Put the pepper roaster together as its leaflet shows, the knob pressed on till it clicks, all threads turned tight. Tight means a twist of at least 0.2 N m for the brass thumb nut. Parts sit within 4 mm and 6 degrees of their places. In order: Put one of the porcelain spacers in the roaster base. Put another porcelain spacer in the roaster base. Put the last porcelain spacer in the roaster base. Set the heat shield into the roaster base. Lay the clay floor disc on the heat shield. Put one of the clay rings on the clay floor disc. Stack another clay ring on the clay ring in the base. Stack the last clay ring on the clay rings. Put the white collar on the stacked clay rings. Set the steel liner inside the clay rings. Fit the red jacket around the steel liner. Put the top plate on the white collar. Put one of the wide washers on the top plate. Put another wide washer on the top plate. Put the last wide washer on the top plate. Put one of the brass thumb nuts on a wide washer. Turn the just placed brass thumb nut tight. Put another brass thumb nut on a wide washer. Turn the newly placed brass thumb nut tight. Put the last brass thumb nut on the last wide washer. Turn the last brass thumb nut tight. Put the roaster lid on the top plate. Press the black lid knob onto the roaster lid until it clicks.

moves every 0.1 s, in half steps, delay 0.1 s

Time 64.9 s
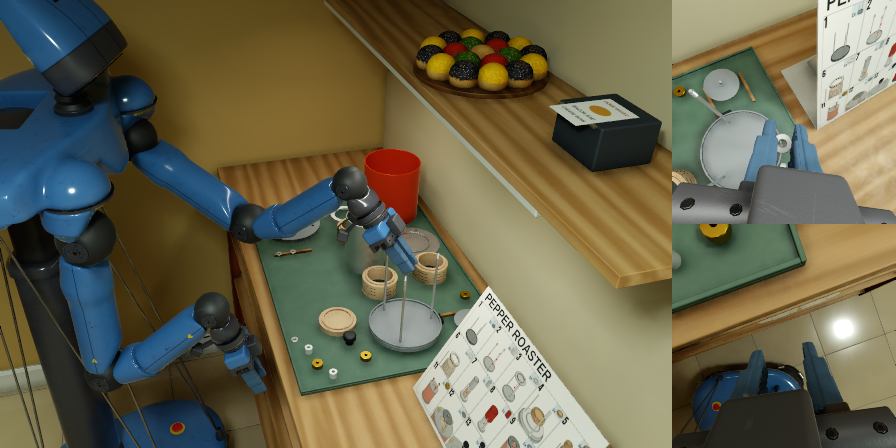C533 R459785524538592501511496401037e372779528 L542725554559577476462500407017e448725598

L496506500
L496510502
L498510501499502498500
L498508501
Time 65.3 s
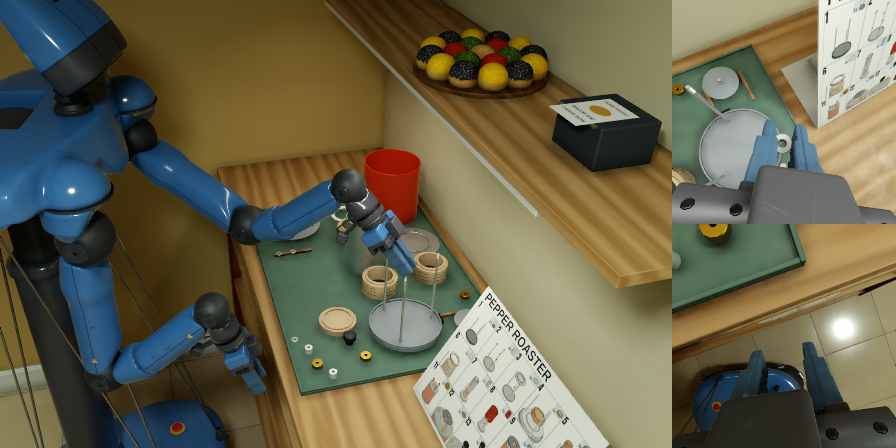C533 R459785524538592501511496401037e372779528 L541727554559577476462500408017e448727598

L500508500500500500500
L500508500
L500506500
L500504500
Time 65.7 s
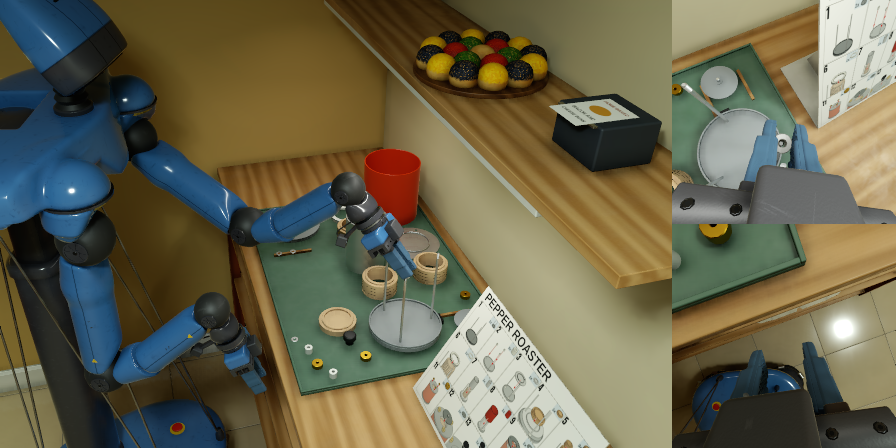C533 R459785524538592501511496401037e372779528 L541729554559577475462500408017e447728598

hold
L498500501
hold
hold
L500520500
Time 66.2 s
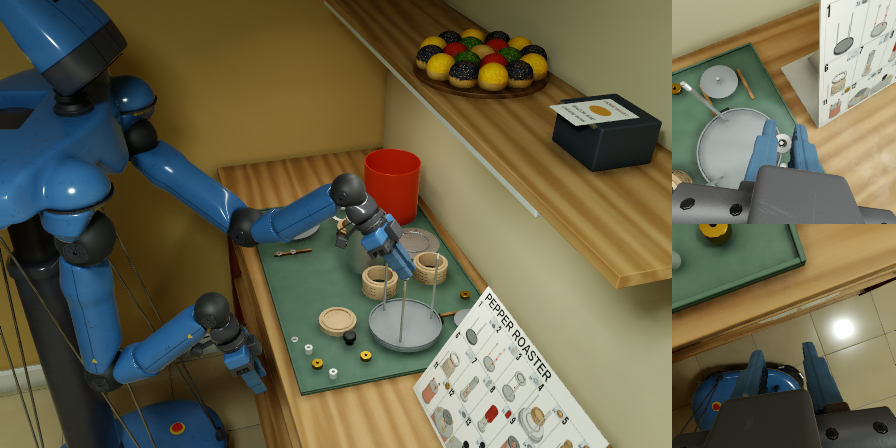C533 R459785524538592501511496401037e372779528 L541729554559576475462500408017e447729598

L500544500
L500566500
L503594501
R502500499 L500592500
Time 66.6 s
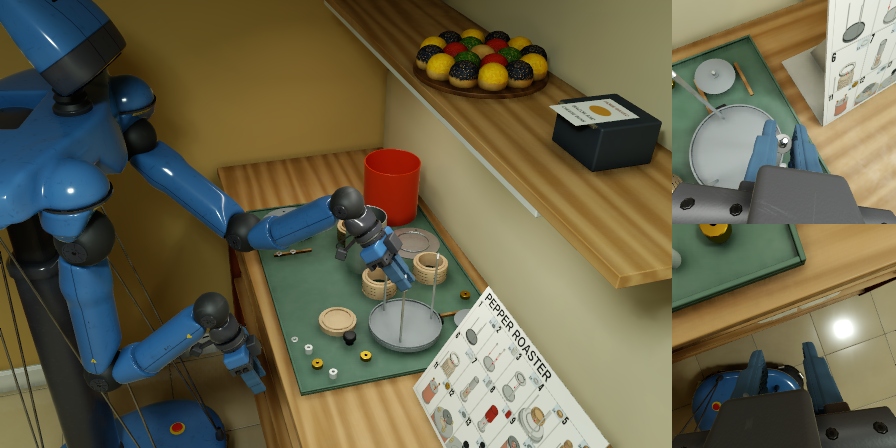C533 R458785524538592501511496401037e372779528 L541740554560576475462500408017e445733599

L498586501
L498588501
L498588501
L498584501
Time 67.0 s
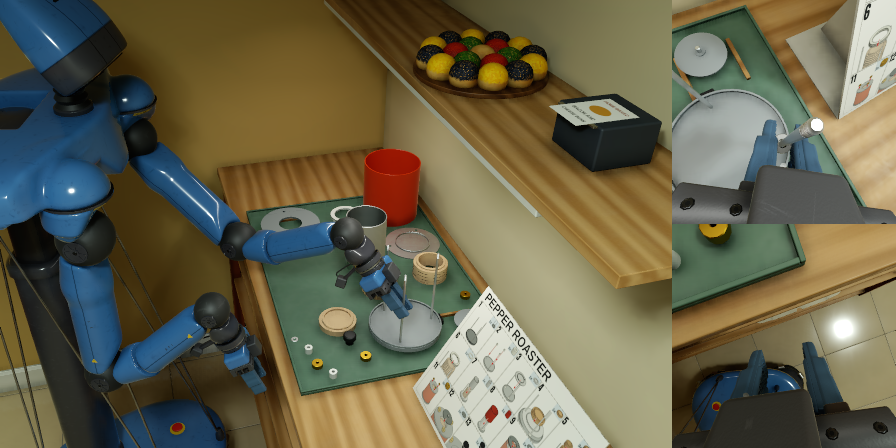C533 R459785524538592501511496401037e372779528 L541760554559577475462500408017e440741602

L500576500
L500560500
L498542501500500500511
L498518501
